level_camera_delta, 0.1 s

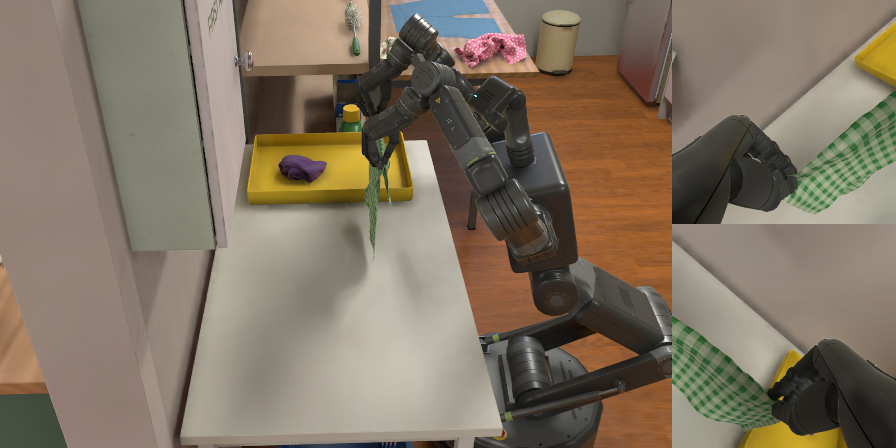R 81 789 1608, 0 100 0, -99 0 -11, 0, tips 12 37 125, 25 48 125, 2 51 126, -13 47 121, -28 49 109. L 85 789 1390, 0 100 0, 100 0 -6, 0, tips 15 -38 124, 19 -50 125, 4 -49 125, -12 -47 121, -28 -49 109. Base. Camera 1976, -1 57 82, 100 2 0

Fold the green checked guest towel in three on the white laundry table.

R493506501500500500500t507531487i494487494m502490495r500500500l500500500 L493506499500500500500t504471487i500517492m500506496r500499500l500500500 B500500500
